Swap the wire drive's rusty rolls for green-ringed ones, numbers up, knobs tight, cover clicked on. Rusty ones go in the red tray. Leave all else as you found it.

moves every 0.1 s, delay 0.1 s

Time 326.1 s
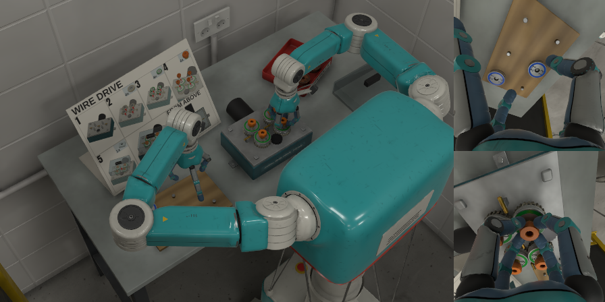C554 R543838523500600500448500414020t500484623i517500623m500517622r483500622e598793569 L476830472500600500593500536060t500536623i590500614m500463623r404500609e450780404

hold
hold
R500498499500498500500t500518490i477500487m500477487r523500486
R500498499500496500500t500506497i492500496m500492496r508500496
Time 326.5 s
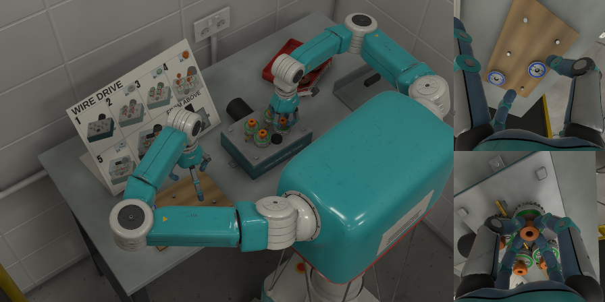C554 R543838523500600500447500415020t500484623i517500623m500517623r483500622e598793569 L476830472500600500593500536060t500536623i590500614m500463623r404500609e450780404

R500498499500488500500t500499500i501500500m500501500r499500500
R500498499500477500500t500498500i502500500m500502500r498500500
R500499500500461500500t500497500i502500500m500503500r497500500
R501499500500448501500t500497500i503500500m500504500r496500500
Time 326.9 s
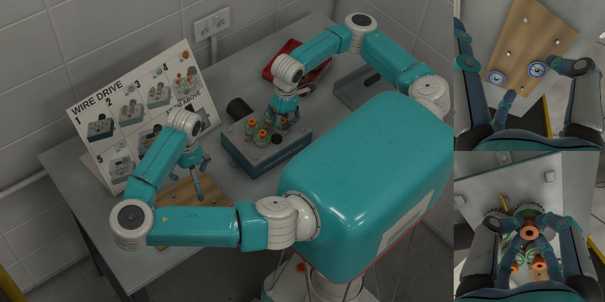C554 R543838523500600500479500402026t500480624i520500623m500519623r481500623e598793569 L476830472500600500593500536060t500536623i590500614m500463623r404500609e450780404

R501499499500443501500t500494499i505500499m500506500r494500500
R501499499500441500500t500496499m500504500r496500500
R501499499500441500500i503500500
R501499500500441500500
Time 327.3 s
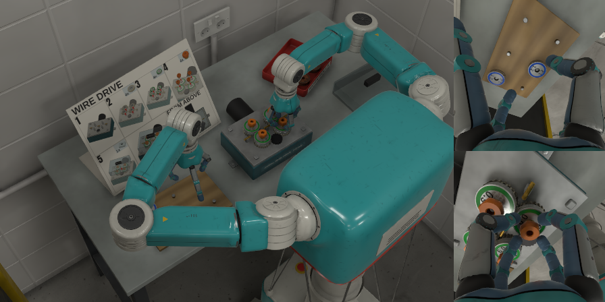C554 R543838523500600500560500420035t500475623i524500623m500524623r476500623e598792570 L476830472500600500593500536060t500536623i590500614m500463623r404500609e450780404

R501499500500441500500
R500498500500442500500
R500498499500441501500
R501499499500440501500
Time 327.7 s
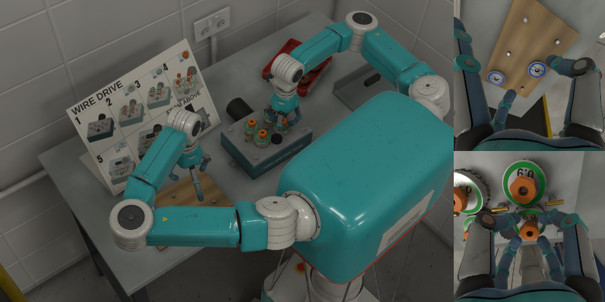C554 R543838523500600499600500494036t500475623i525500623m500524623r476500623e598791570 L476830472500600500593500536060t500536623i590500614m500463623r404500609e450780404

R501499500501441500500
R501498500501441500500
R500498499500441500500
R500499499499441500500
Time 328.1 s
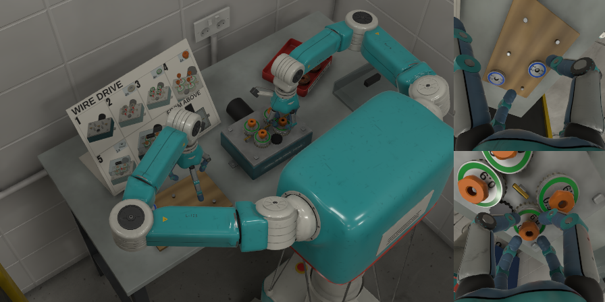C554 R543837523500600500568500573036t500475623i525500623m500524623r476500623e598791570 L476830472500600500593500536060t500536623i590500614m500463623r404500609e450780404

R500499499500441500500
R501499499500440500500
R501498499500441500500
R501499500500441500500
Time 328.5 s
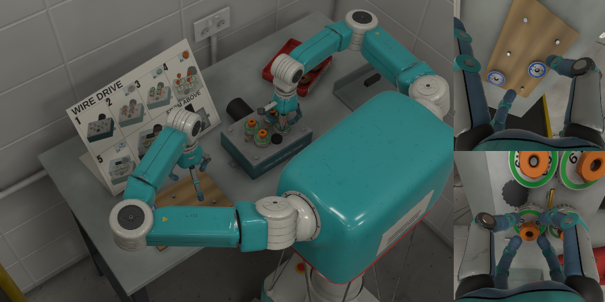C554 R543838523501600500488500599036t500475623i525500623m500524623r476500623e598790570 L476830472500600500593500536060t500536623i590500614m500463623r404500609e450780404

R500499500500441501500
R500499500500441500500
R501498499500442500500
R501498499500441500500
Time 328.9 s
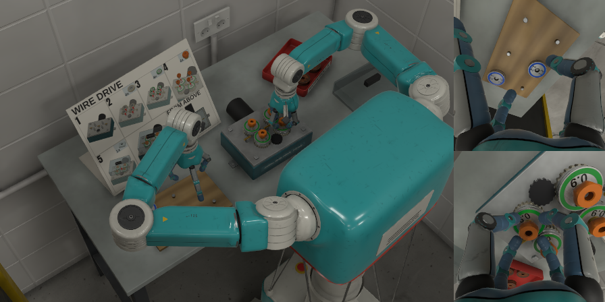C554 R543838523500600500417500556036t500475623i525500623m500524623r476500623e598790570 L476830472500600500593500536060t500536623i590500614m500463623r404500609e450780404

R501499499500440500500
R500499500500441500500
R500499499500441500500
R501498499500445500500
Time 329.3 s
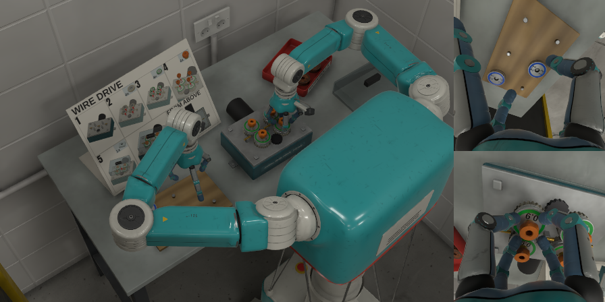C554 R543838523500600500404500472036t500475623i525500623m500524623r476500623e598789570 L476830472500600500593500536060t500536623i590500614m500463623r404500609e450780404

R501499499500465500500
R500499500500487500500
hold
hold
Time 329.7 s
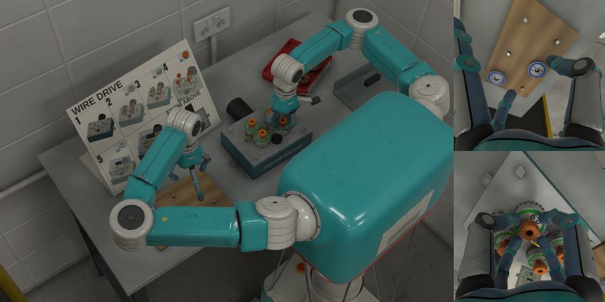C554 R543838523500600500418500443036t500475623i525500623m500524623r476500623e598789570 L476830472500600500593500536060t500536623i590500614m500463623r404500609e450780404

R501498499500502500500t500503500i496500500m500496500r503500500
R501498499500504500500t500504500r504500500
R501499499501512500500t500504500i495500500m500495500
R501499500501523500500t500504500i495500500m500495500r504500500
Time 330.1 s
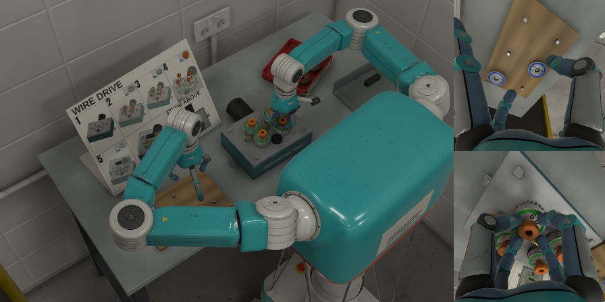C554 R543838523500600500413500450029t500479623i521500623m500521623r479500623e598789570 L476830472500600500593500536060t500536623i590500614m500463623r404500609e450780404

R501499500500539500500t500504500i495500500m500495500r504500500
R500498500500551500500t500504500i495500500m500495500r504500500
R500499499500557500500t500499500i500500499m500500499r505500500
R500499499500559500500t500504498i492500497m500493497r506500498
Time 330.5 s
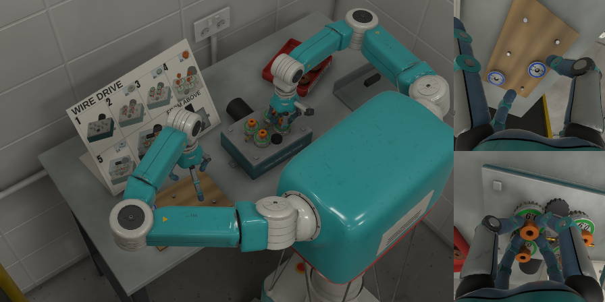C554 R543838523501600500401501517024t500481623i519500624m500518624r482500623e598789570 L476830472500600500593500536060t500536623i590500614m500463623r404500609e450780404

R501499499500559500500t500513493i481500490m500482490r517500491
R501499499500560500500t500517491i477500487m500477487r522500486
R501498499500559500500r521500487
R501498499500559501500m500479488
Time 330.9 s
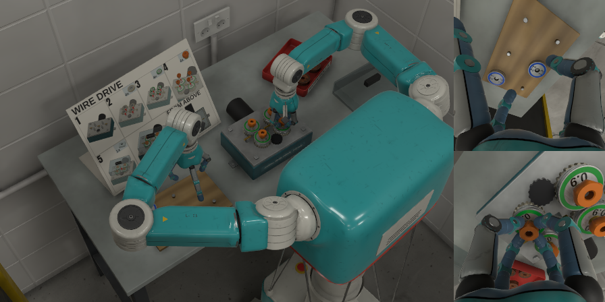C554 R543838523501600500450501586021t500483622i517500623m500516622r483500622e598790570 L476830472500600500593500536060t500536623i590500614m500463623r404500609e450780404

R500498499500559501500
R500498499500560500500
R500498499500559500500
R500498499500559500500t500517491i476500486m500476486r524500486
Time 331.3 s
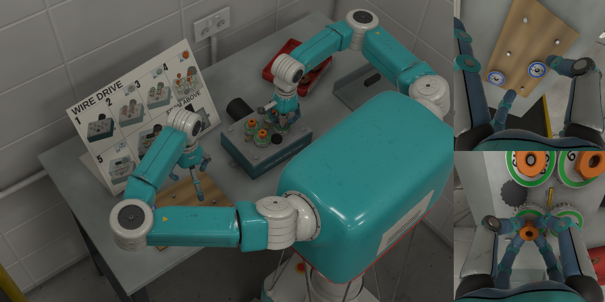C554 R543838523500600500534500594021t500483622i517500622m500517622r483500622e598790570 L476830472500600500593500536060t500536623i590500614m500463623r404500609e450780404

R500498499500559500500t500519489i473500483m500473483r526500483
R500498499500558500500t500520488i471500481m500471481r529500481
R500498499500559500500
R500498499500559500500r529500480
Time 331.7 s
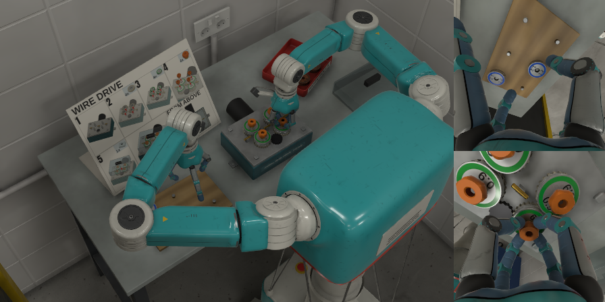C554 R543838523500600499593500536020t500483622i516500622m500516622r483500622e599791570 L476830472500600500593500536060t500536623i590500614m500463623r404500609e450780404

R500498499500560500500
R500498499500559500500
R500498499500559500500
R500498499500560500500
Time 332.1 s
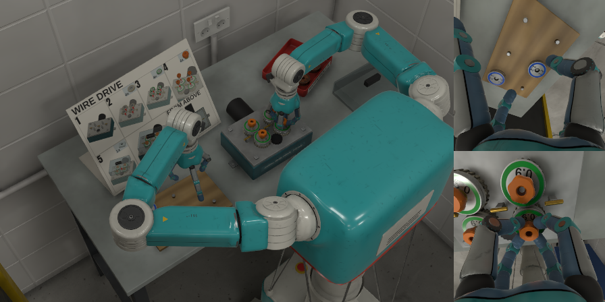C554 R543838523500600500587500451020t500483622i517500622m500516622r483500622e599791570 L476830472500600500593500536060t500536623i590500614m500463623r404500609e450780404

R500498499500560500500
R500498500500559500500
R500498500500559500500e498506498
R500498500500559500500
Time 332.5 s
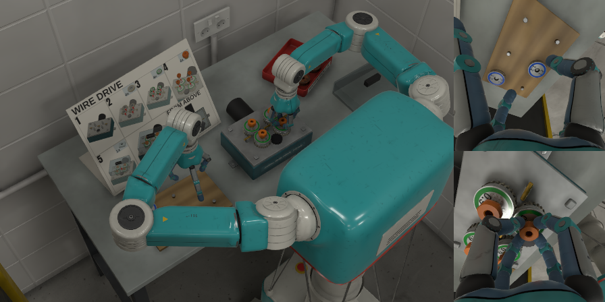C554 R543838523499600500519500402020t500483622i517500622m500516622r483500622e598793570 L476830472500600500593500536060t500536623i590500614m500463623r404500609e450780404

R500498500500559500500
R500498500500555499500t500518490i474499484m500474484r526499483
R500498500500535500500t500520488i471499481m500471481r529499480
Ri471499481r529499480
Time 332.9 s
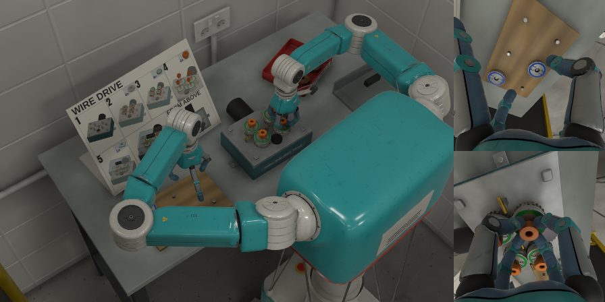C554 R543838523500600500449500414020t500483622i517500622m500516622r483500622e598794569 L476830472500600500593500536060t500536623i590500614m500463623r404500609e450780404

R500498500500503500500i471499481
Ri471499481r528499480
hold
Rt500516492i477499487m500478487r522499487
R500498500501498500500t500505498i492500497m500492497r508500497
